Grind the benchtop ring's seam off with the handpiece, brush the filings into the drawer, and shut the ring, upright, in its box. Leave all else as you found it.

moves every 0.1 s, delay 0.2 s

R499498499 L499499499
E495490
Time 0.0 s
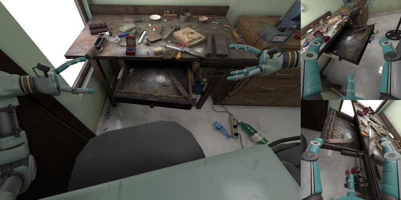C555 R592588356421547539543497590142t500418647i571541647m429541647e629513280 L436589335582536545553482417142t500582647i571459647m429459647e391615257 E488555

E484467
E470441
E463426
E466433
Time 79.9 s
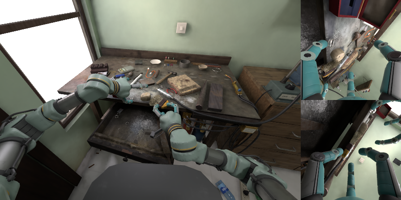C542 R517606352482525595495403524046t500469646i527516647m474516647e591618285 L480597381544556570441458570126t500571647i562464647m439465647e396584305 E503541

L502493505
L502494505
L502494501
L500492498
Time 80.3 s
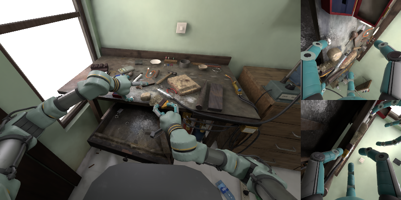C542 R517606352482525595495403524046t500469646i527516647m474516647e591618285 L480594383544556570441458570126t500571647i562464647m439465647e398583307 E503541

L499490496498499501500
L499489497496498501500t500498500i497502500m503502500
L500491498493497501500t500490500i490506500m510506500
L500495499492497502500t500490500i490506500
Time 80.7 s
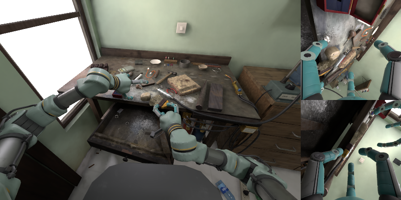C542 R517606352482525595495403524046t500469646i527516647m474516647e591618285 L480592383543557570441459570125t500571647i562464647m439465647e398580308 E503541

L499499499491497502500t500491500i490506500m510506500
L499502500491497502500t500494500i490506500m510506500
L499503500491496502500t500495500i490506500m510506500
L499503501490496503500t500495500i490506500m510506500
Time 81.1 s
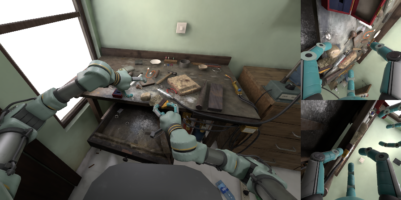C542 R517606352482525595495403524046t500469646i527516647m474516647e591618285 L479591383540565565439465571101t500560647i551471647m450471647e400575311 E503541

L500503501490496504500t500493500i490506500m510506500
R500499500 L499503501489496504500t500492500i490506500m510506500
R501501504500498500500 L499503500489496504500t500491500i490506500m511506500
R502503508500497500500 L499503500489496504500t500489500i489506500m511506500
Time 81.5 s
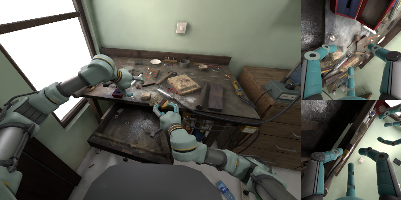C542 R517606352482525595495403524046t500469646i527516647m474516647e591618285 L479593383535573559437471572082t500554647i540477647m460477647e402572313 E503541

R503504512501497500500 L499504499489496504500t500488500i489506500m511506500
R502504513501497500500 L500504499489496504500t500488500i491505500m505503500
R500503513 L499503499489496504500t500488500i495503500m505503500
R498502512 L499503499489496504500t500488500i497502500
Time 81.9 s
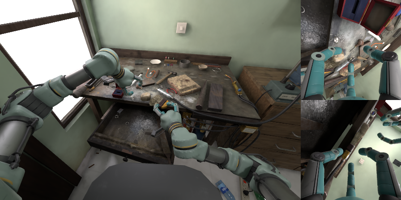C542 R517607355479524595495403524046t500469646i527516647m474516647e594616285 L478595383528582550435478572055t500542647i528484647m473484647e406567316 E503541

R497502511 L499503498489496504500t500495498i492505497m509505497
R497501509t500504500i496498500m504497500 L499503498489496505500t500497500i499500500m501501500
Ri496497500m505497500 L500502498490497505500t500498500
R500499502t500504500i496497500 L500502497490497505500i503498501m497498501
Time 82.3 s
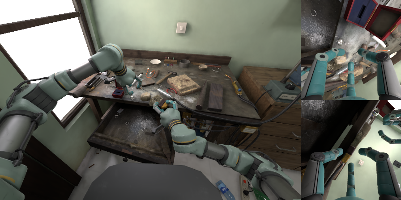C542 R517609360478524594494403523046t500469646i527516647m474516647e595614287 L478597383522589539432485572036t500528646i522487646m478487647e411563319 E503541

Rt500504500i496497500m505497500 L499502497491497504500
Rt500504500i496498500m505497500 L498502496491497504500
Rt500504500i496498500m505497500 L499502497491497504500
Rt500504500i495498500m505497500 L499502496492497505500
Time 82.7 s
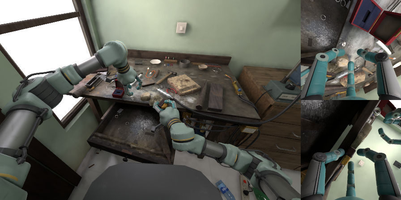C542 R516609362477524594494403523035t500474646i522513647m478513647e594614287 L477598382515595528430490570036t500526646i522487647m478487647e416558321 E503541

Rt500505500i496497500m505497500 L499502496492498505500
Rt500499500i495497500m505497500 L499500496493498504500
Rt500499500i495497500m506496499 L499500496493498503500
Ri495497499m506496499 L499500495494498503500
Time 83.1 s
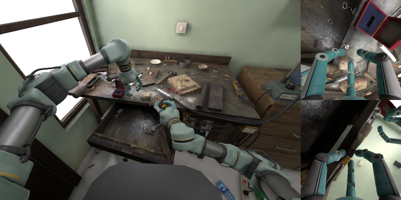C542 R516609362478524594494403523025t500477647i518511647m484510647e594614287 L477600381509598518428494569036t500526646i522487647m478487647e421555323 E503541

Ri495496499m501498499 L499500495495498503500
Ri495496499 L499500495495499503500
Ri495496500 L499500495496499503500
Ri495496499 L499500495496499503500
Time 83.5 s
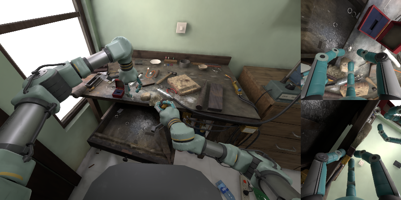C542 R516609362478524595494403523021t500476647i513509647m487509648e594614287 L476600379504599510426496567036t500526646i522487647m478487647e425553324 E503541

Ri494495499
Ri494494499
Ri494494499
Rt500505498i494494496m505497498
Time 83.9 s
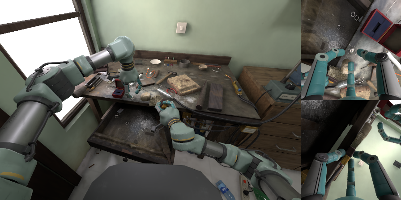C542 R516609362477524594494403523020t500475647i510508648m487508647e594614287 L476601378501600505426497567036t500526646i522487647m478487647e427552324 E503541

Rt500514494i484488488m515491491
Rt500521490i476483480m523486484
R500500499t500523488i477481479m523484482
Rt500523489i480482482
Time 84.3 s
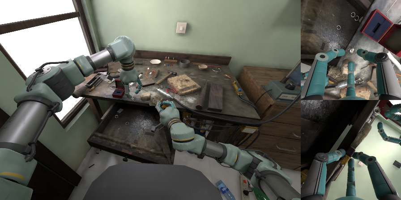C542 R516609362477524594494403523015t500476647i506508647m490508646e594614287 L476601378501600505426497567036t500526646i522487647m478487647e427552324 E503541

Rt500522489i479482480m520485484
hold
L500502498500497500500
L500506497500495500500
Ri479482481 L500510496500492500500
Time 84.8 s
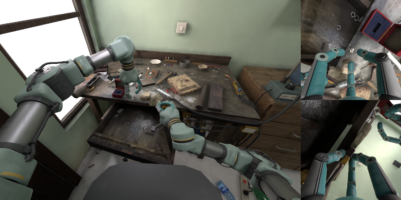C542 R516609362478523595494403522011t500477646i503507645m493507644e594614287 L476601378501600505425497566036t500526646i522487647m478487647e427552324 E503541

L500512496500491500500
L500512497
L500511498500496500500
L500509499
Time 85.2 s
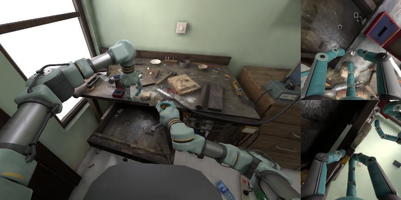C542 R516609362478523595494403522011t500477646i503507645m493507644e594614287 L476605377500600505419497559036t500526646i522487647m478487647e426553324 E503541

L500507499
L500504499
hold
hold
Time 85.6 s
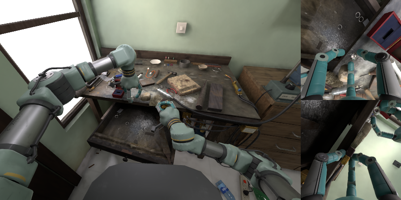C542 R516609362478523595494403522011t500477646i503507645m493507644e594614287 L476609377500600505418497557036t500526646i522487647m478487647e426556324 E503541

Lt500496500i497502500m504502500
Lt500490500i491505500m504503500
Lt500495500i496503500m504503500
Lt500495500i496503500m505503500
Lt500497500i497502500m505502500
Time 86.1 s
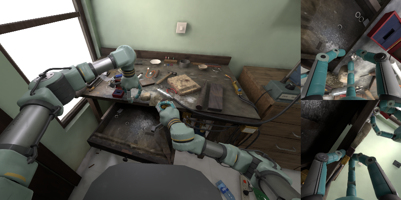C542 R516609362478523595494403522011t500477646i503507645m493507644e594614287 L476609377500600505418497557030t500522647i520488647m480488647e426556324 E503541

Lt500499499i499501499m501501499
Lt500497498i495503497m505503497
Lt500495497i494503496m506505496
Lt500495498i495503498
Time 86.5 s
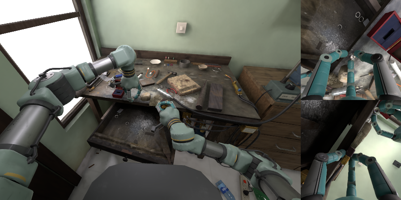C542 R516609362478523595494403522011t500477646i503507645m493507644e594614287 L476609377500600505418497557021t500518647i515491647m483490647e426556324 E503541

hold
hold
Lm504505498
hold
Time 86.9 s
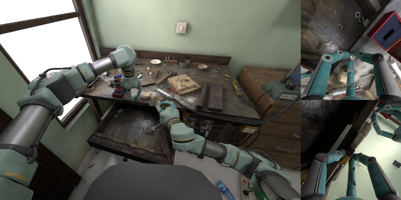C542 R516609362478523595494403522011t500477646i503507645m493507644e594614287 L476609377500600505418497557015t500517646i510494644m485490646e426556324 E503541

hold
hold
hold
hold
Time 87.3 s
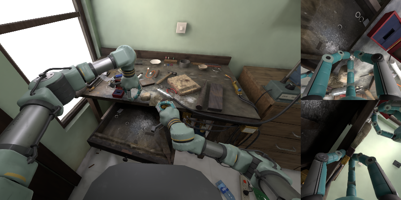C542 R516609362478523595494403522011t500477646i503507645m493507644e594614287 L476609377500600505418497557015t500517646i510495644m485490646e426556324 E503541

hold
R499493497e501494505 L499493495
R499484496 L497486492
R497470494499499499500 L490479489i499500500m504506498
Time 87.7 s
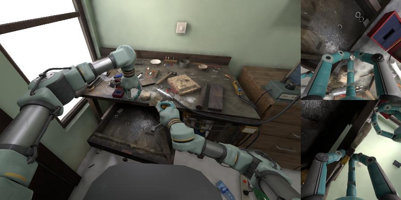C542 R516609362478523595494403522011t500477646i503507645m493507644e594614287 L476609377500600505418497557015t500517646i510495644m485490646e426556324 E503541

R495460493499498496500 L481476489
R492460495498494486500t500521490e495472528 L469476491
R492466498498489476500 L458478495
R491472502497484467500 L452481499502501499500
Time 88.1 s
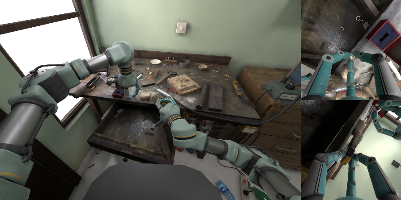C542 R515599360477525594491403524010t500478646i503507645m493507644e592608293 L471602373500600505418497557015t500517646i509495644m484490646e419551322 E503541

R491476504497481462500 L450483502504501499500
R489477507498478461500 L451485505506502499500
R488479509498476462500 L454488506507502500500
R487481512499474464500 L463491506507502500500
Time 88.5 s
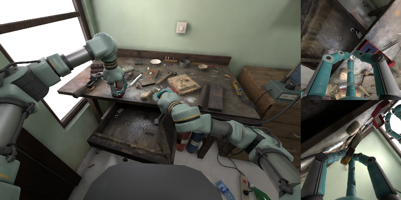C542 R512590360472537589455414522010t500478646i503507645m493507644e593594303 L457596373501600507419497558015t500517646i509495644m484490646e409549318 E503541

R486482514499472465500 L474494505506501500500
R484485516501469467500 L486496503t500495499m504507498
R483486516502467468500 L495498501502500500500
R482489517503466470500
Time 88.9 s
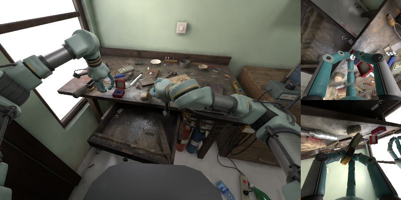C542 R507585365467553578416445502010t500478646i503507645m493507644e594572310 L442593376502599516420492559015t500517646i509495644m484490646e399550313 E503541

R480491517505464472500
R478494517507463475500
R477497517509461478500
R478500517511461481500
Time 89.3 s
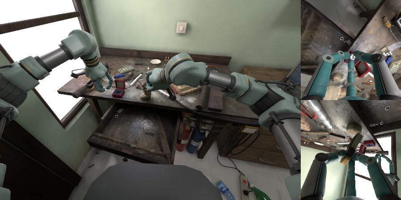C542 R500581371460565564409480463010t500478646i503507645m493507644e589559314 L441593377502598517420491559015t500517647i509495644m483491647e398551312 E503541

R478503517514460484500
R480507516515462487500
R483510516516465489500
R485512514515471493500
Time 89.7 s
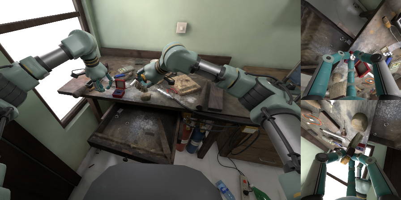C542 R490582378447570548441511420010t500478646i503507645m493507644e580558317 L441593377502598517420491559015t500517647i509495644m483491647e398551312 E503541

R487513512514477495500
R489515509509485497500
R491514506505492499500
R495509503
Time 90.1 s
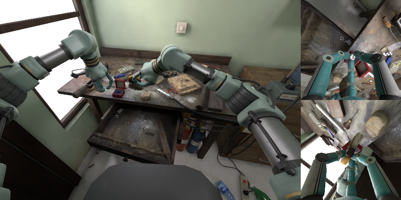C542 R485586383439568540471528408010t500478646i503507645m493507644e575563318 L441593377502598517420491559015t500517647i509495644m483491647e398551312 E503541

hold
R501499499501500500500
hold
hold
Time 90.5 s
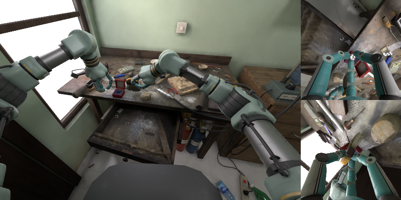C542 R482590385437567539478532408010t500478646i503507645m493507644e572567318 L441593377502598517420491559015t500517647i509495644m483491647e398551312 E503541

hold
hold
hold
R501498498
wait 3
R501504498500500499500
R501510498499500497500
R501515497499500496500 Lm505506496
